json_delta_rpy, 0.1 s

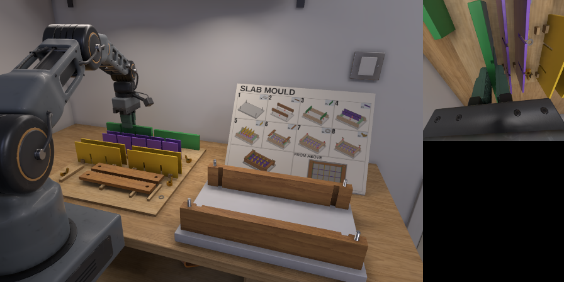R 648 174 110, 0 0 -100, -100 -1 0, 11. Base. Camera -201 -400 463, 88 27 -39, 30 -96 1

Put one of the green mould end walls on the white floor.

{"arm": {"position": {"x": -3.2, "y": -4.1, "z": 19.2}, "rotation": {"roll": 0.0, "pitch": 0.0, "yaw": 1.0}, "grip": 0.00}}
